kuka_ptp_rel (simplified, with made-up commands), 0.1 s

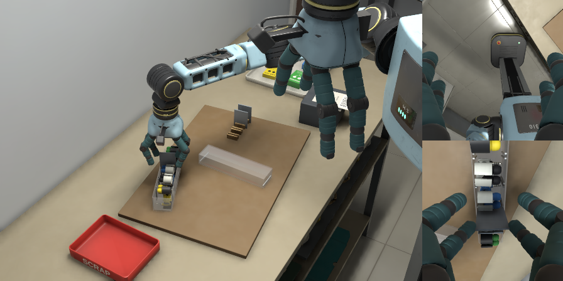R joints 40 53 -41 79 61 -88 37, 515 -402 109, 4 -2 -100, 92 -40 4, 53, tips 19 -35 131, 19 34 131, -19 27 132, -19 -28 131. L joints 156 10 -147 47 -23 115 -72, 463 197 634, 0 0 -100, 0 -100 0, 112, tips 19 66 131, 19 -66 131, -19 -66 131, -19 66 131. Torso joints 777. Base. Camera 766 705 1040, -25 -75 -61, -95 32 0

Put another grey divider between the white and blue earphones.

R: PTP_REL {A1 -0.17, A2 -0.17, A3 -0.10, A4 -0.31, A5 -0.14, A6 0.37, A7 -0.11}
R: GRIP(53.6)
